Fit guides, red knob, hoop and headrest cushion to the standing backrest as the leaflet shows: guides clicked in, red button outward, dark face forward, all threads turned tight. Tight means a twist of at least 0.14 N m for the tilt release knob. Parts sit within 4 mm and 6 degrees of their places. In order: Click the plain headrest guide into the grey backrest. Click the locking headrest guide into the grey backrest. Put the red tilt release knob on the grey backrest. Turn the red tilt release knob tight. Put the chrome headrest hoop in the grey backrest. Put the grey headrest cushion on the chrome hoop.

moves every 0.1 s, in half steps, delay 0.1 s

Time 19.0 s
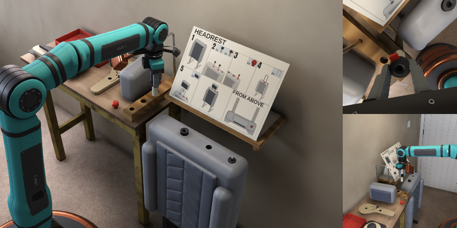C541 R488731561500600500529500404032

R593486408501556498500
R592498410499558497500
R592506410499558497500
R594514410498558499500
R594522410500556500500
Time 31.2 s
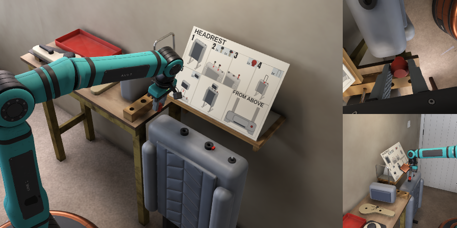C541 R494743538484598514438501421029

R609488425496466499500
R609490425497466501500
R609494425497466501500
R609498425497466501500
R609502425497468501500
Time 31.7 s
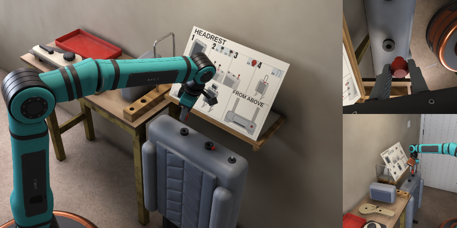C541 R519740522481598509461500408029

R609508425497468501500
R609514425499468502500
R609520427499468502500
R606526428499468502500
R603536431499468502500
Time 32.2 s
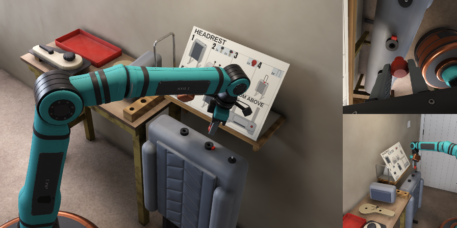C541 R543743505477597504486500401029

R588548440499470502500
R568554454499474502500
R541550473499480502500
R520538487500488500500
R506520496
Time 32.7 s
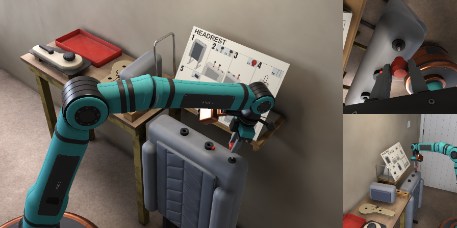C541 R559754494475597499506501400029

hold
hold
R497498501
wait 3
R497498503
hold
R497496503
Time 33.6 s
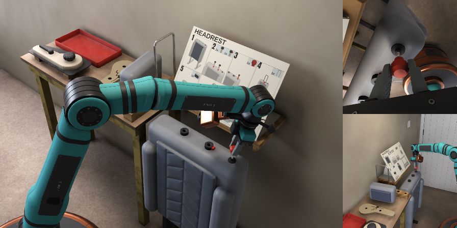C541 R560756494475597499507501400029

hold
R497496501
hold
hold
R498506499497500501500
R498514499
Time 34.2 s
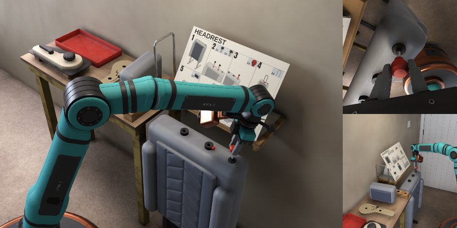C541 R560755494475597499507501400029

R498522499
R498520499
R498516499
R498512499500502500500
R497506501500522500500
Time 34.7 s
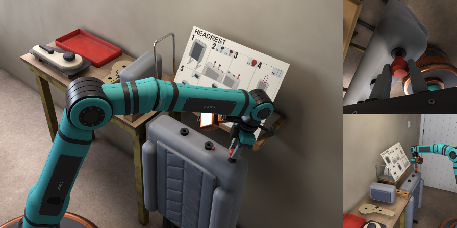C541 R560760494475597498507500400029

R497502501500546500500
R497500501498582499500
R497500501498608499500
R499500502499624497500
R500500500498628499500
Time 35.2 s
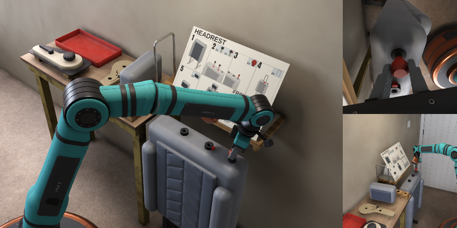C541 R560761494477597511455500411029

R500500500498630499500
R498500499498630499500
R498500499498630499500
R498500499498628499500
R498500499498626499500
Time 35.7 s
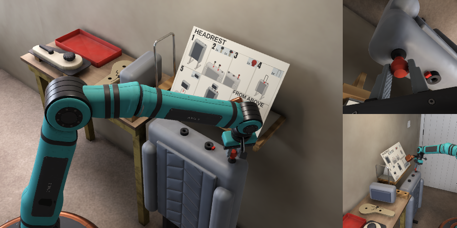C541 R560761494497597525400500491029

R496500499498622499500
R496500499498616499500
R496500499498612499500
R496500499498608499500
R496500499498606499500
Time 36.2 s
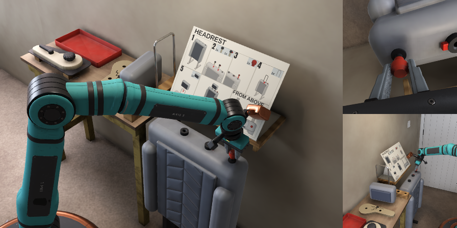C541 R561761494517597519427500568029

R494500498500604500500
R494500498500602500500
R494500498500602500500
R494500500500604500500
R494500500500608500500
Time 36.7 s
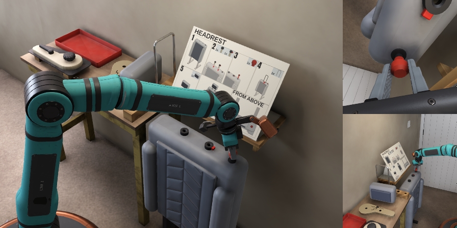C541 R561761494525597498507500600029

R494500500500612500500
R494500500500618500500
R494500500500622500500
R494500500500624500500
R493500502500622500500
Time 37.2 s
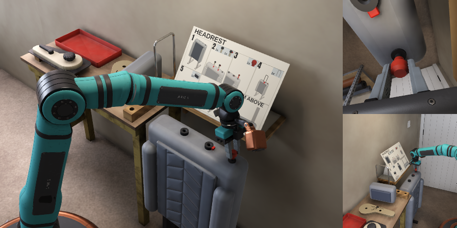C541 R561761493514597479583500556029

R493500502500604500500
R495500502500578500500
R495500502500546500500
hold
hold
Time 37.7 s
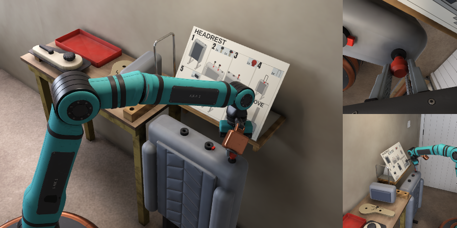C541 R560761493499597474600500495029

hold
R495500502500500500515
hold
hold
R497496501
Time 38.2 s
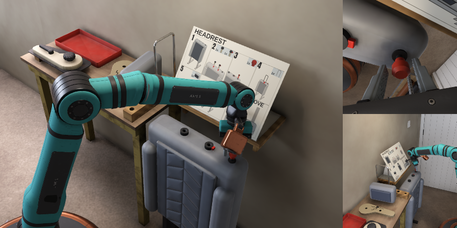C541 R560761494498597474600500494044

R498496499500496500500
R500496500500476500500
R500496500498448499500
R500496500500412500500
R498496499500386500500
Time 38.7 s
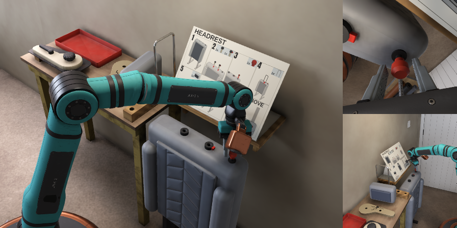C541 R560761493503597474599500514044

R500496500500376500500
R500494500501378498500
R500496500501384498500
R500496500503388499500
R499496502502390501500
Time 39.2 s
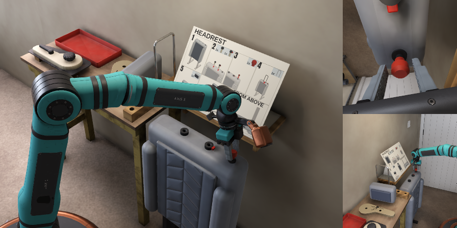C541 R561761493521597487548501588044

R499496502502392501500
R498496499501394498500
R497496501503396499500
R497496501503396499500
R497498501502396501500
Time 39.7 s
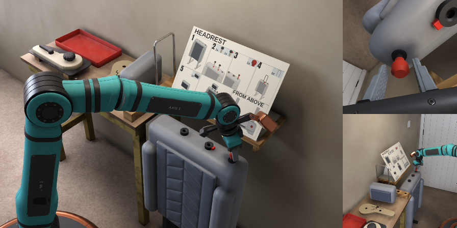C541 R561761494523597507467501594044

R498498499502394501500
R498496499502394501500
R497496501502390501500
R497496501500388500500
R497498501499382502500
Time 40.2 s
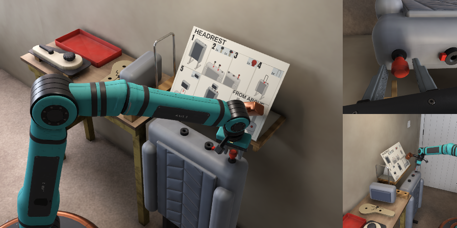C541 R560761494510597522408501538044

R497498501499374502500
R496500500501368503500
R496498500501366503500
R496496499501372503500
R496496499499394504500
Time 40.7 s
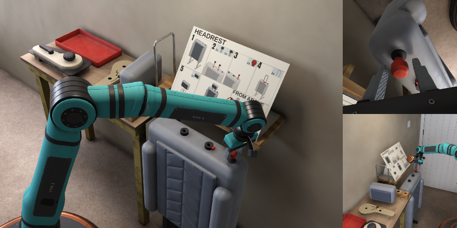C541 R560761494487597520418501443044

R498498499499422504500
R497498501497458501500
R497498501
hold
hold
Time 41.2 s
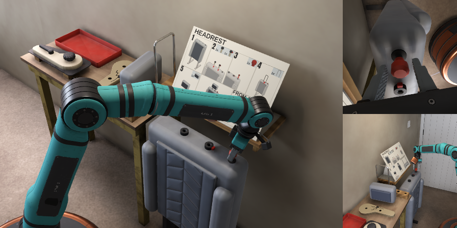C541 R560761494479597512451500413044

hold
R497498501500500500481
hold
hold
hold
R498496499500508500500
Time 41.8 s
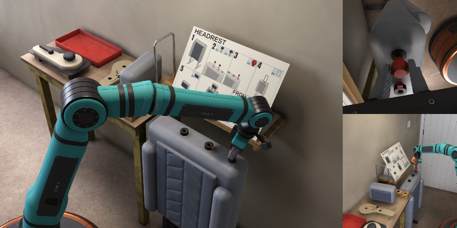C541 R560761494478597512451500413029

R498496499500530500494
R497498501500558500500
R497498501500592500500
R497498501500618500500
R500498500500630500500
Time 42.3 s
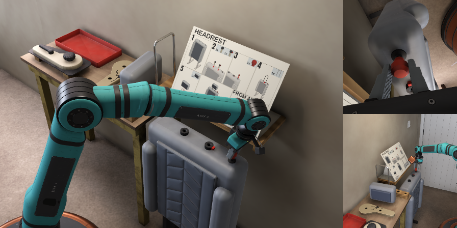C541 R560761494485597519421500439029

R498498499500630500500
R498498499500626500500
R498498499500622500500
R498498499499618497500
R498498499499612497500
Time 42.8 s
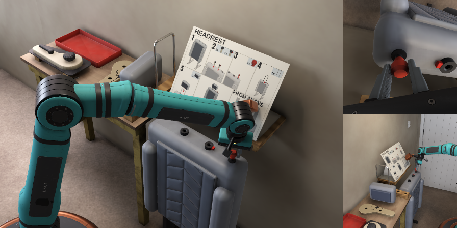C541 R561761494508597523406500533029

R498498499498610499500
R498498499500606500500
R498498499501606498500
R498498499501604498500
R498498499500604500500
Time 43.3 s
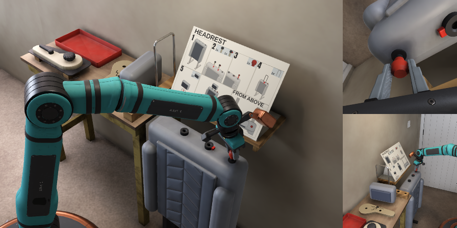C541 R561761494523597509463500593029

R498498499500604500500
R498496499498606499500
R496496499499608497500
R496498499499612497500
R496498499501616498500
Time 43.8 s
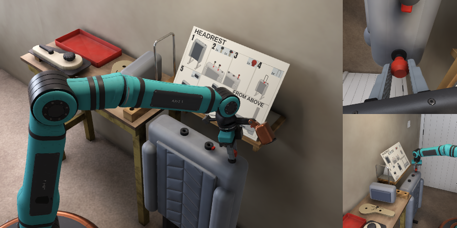C541 R561761494522597488544501590029

R496498499500622500500
R496498499500628500500
R496498499501622498500
R496498499501602498500
R498498499501570498500
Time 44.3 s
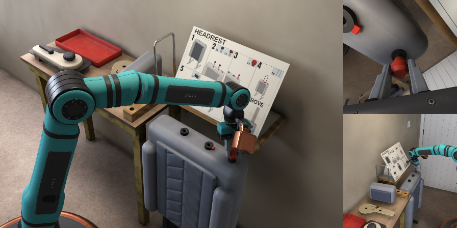C541 R560761493504597475599500517029

R498496499500536500500
hold
hold
hold
R498496499500500500515
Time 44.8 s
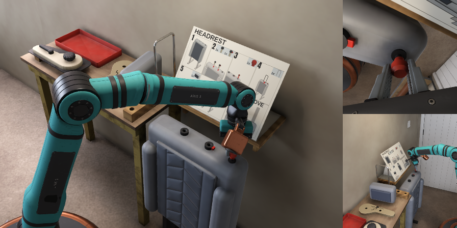C541 R560761493498597475600500494029

hold
hold
R497498501
R497498501500490500500
R497498501500466500500
R498498499500434500500
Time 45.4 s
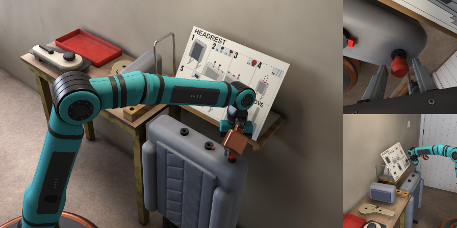C541 R560761493498597475600501495044

R498498499500400500500
R499498502501380498500
R499496502501372498500
R499496502501376498500
R497496501501382498500
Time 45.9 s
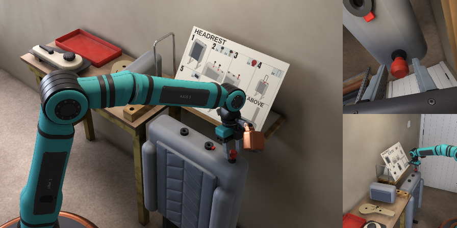C541 R561761494515597480577501564044

R497498501501388498500
R497496501501392498500
R498498499503394499500
R499498502503396499500
R497498501502396501500
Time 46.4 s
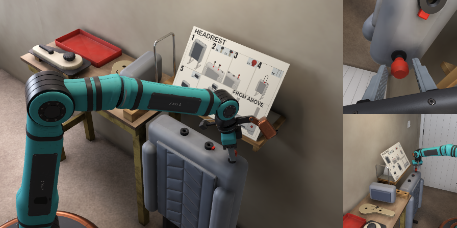C541 R561761494525597499499501600044

R497496501502396501500
R497496501502396501500
R498496499502394501500
R497498501502392501500
R497498501502388501500
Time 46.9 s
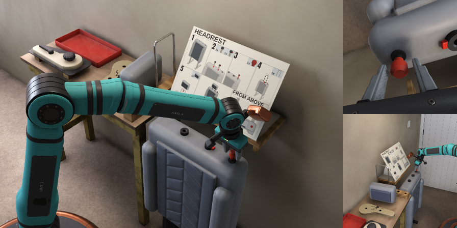C541 R560761494517597517426501567044

R497498501502384501500
R497498501502378501500
R498496499499372502500
R496498499499368502500
R496498499499366502500
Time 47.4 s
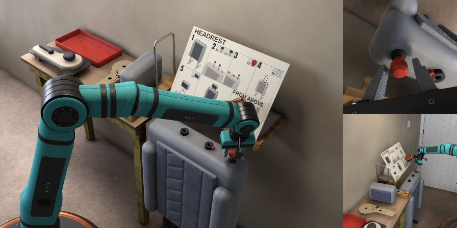C541 R560761494496597524402501481044

R496498500499382504500
R498498499499406504500
R497498501499442502500
R498498499499472502500
R497496501
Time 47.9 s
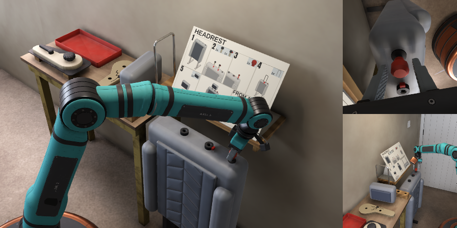C541 R560761494479597513448500414044

hold
hold
R496498499500500500480
hold
hold
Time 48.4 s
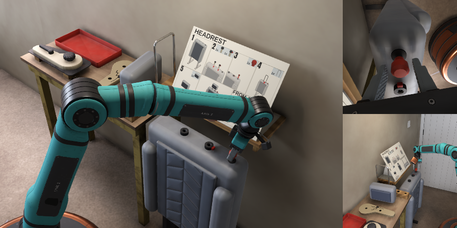C541 R560761494478597512451500413043

R497496501
hold
R497496501500518500494
R497496501500542500500
R497496501498578499500
R497496501498608499500
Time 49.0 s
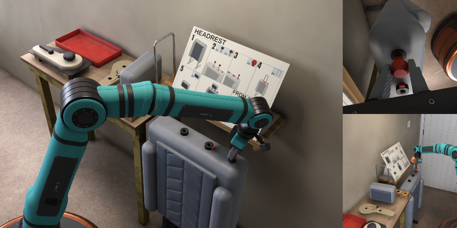C541 R560761494479597514443500418029

R497496501499626497500
R498496499500630500500
R498496499500628500500
R498496499500624500500
R498496499500620500500
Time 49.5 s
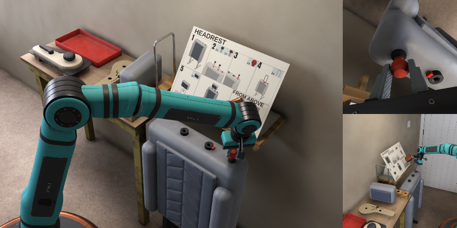C541 R560761494499597524400500496029

R498496499500616500500
R496496499501612498500
R496496499499608497500
R496496499498606499500
R496496499500604500500
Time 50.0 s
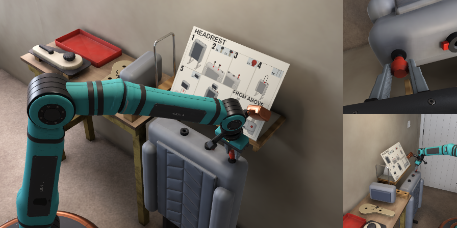C541 R561761494519597516435500576029

R496496500500604500500
R496496500500606500500
R494496500500606500500
R494496500500608500500
R494496500500610500500
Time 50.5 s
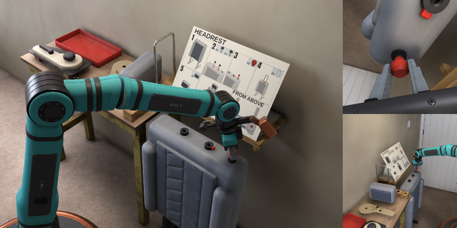C541 R561761494525597497511500599029

R494496500500614500500
R494496500500620500500
R494496500500626500500
R495496502499630497500
R495496502499614497500
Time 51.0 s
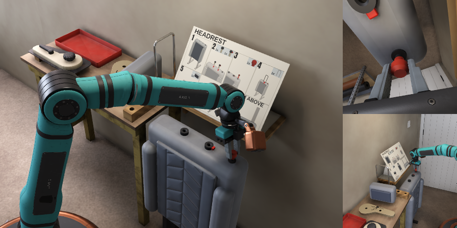C541 R561761493515597480579501561029

R495496502499588497500
R495496502500552500500
R497496503500524500500
hold
hold
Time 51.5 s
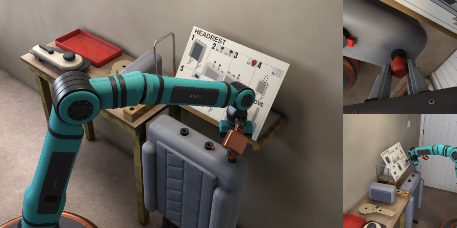C541 R560761493498597474600500494029

R497496503500500500515
hold
hold
R498498499
R498498499500498500500
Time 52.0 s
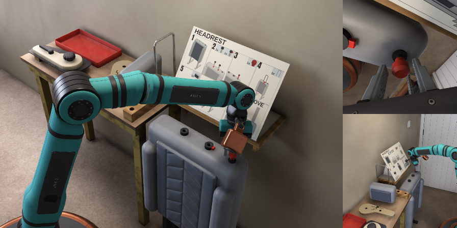C541 R560761494498597474600500494044

R498498499500478500500
R498498499500452500500
R498496499500416500500
R498498499502388501500
R499496502501374498500
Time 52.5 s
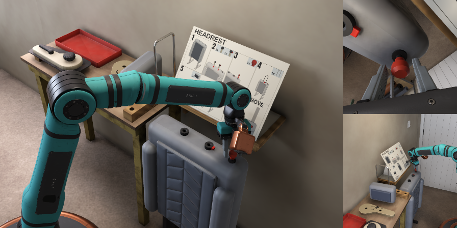C541 R560761493504597475598501520044

R499496502501374498500
R499496502501380498500
R500498500501386498500
R500498500503390499500
R497498501503392499500
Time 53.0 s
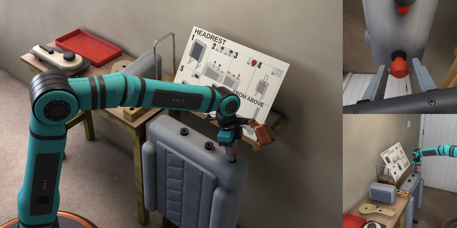C541 R561761494523597491532501595044

R498496499503394499500
R497496501501396498500
R498496499500396500500
R497498501502396501500
R497498501502394501500
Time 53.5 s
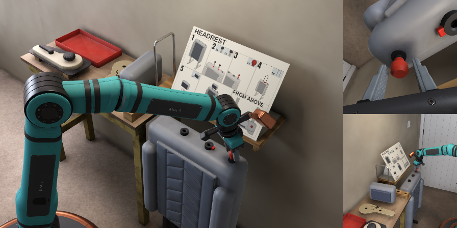C541 R560761494523597509459501591044

R497498501502394501500
R497496501502390501500
R497496501502388501500
R497498501501382503500
R497498501499374502500
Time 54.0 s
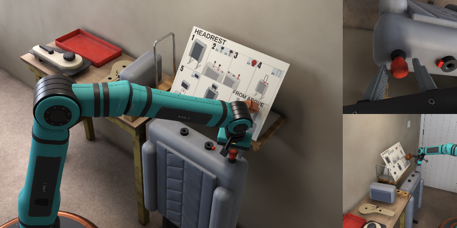C541 R560761494506597524402501521044

R498498499499368502500
R496498499499366502500
R496498499500372504500
R496498500499394504500
R498498499499424504500
